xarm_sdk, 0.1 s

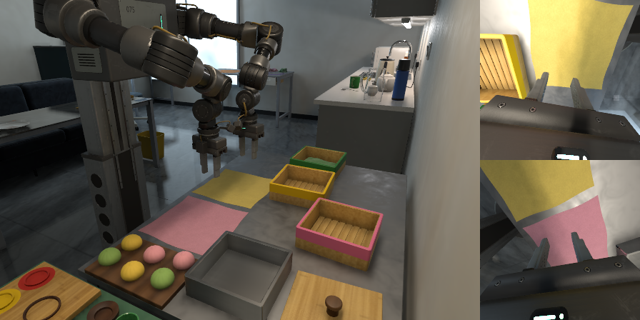R 391 -64 136, 0 0 -100, 97 -23 0, 44. L 439 132 136, 0 0 -100, -97 23 0, 44. Base. Camera 876 -851 548, -40 84 -38, 90 43 -1
right.set_servo_cartesian([390.9, -64.5, 135.7, -180.0, 0.0, 76.6])
right.set_gripper_position(339)
left.set_servo_cartesian([439.2, 131.5, 135.6, -179.7, -0.1, -103.5])
left.set_gripper_position(340)
base.move(0.0, 0.0, 0.0)

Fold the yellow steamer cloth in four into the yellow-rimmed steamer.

right.set_servo_cartesian([390.8, -65.1, 135.8, -180.0, 0.0, 76.6])
left.set_servo_cartesian([439.1, 130.9, 135.8, -179.8, 0.0, -103.5])
base.move(0.0, 0.0, 4.2)
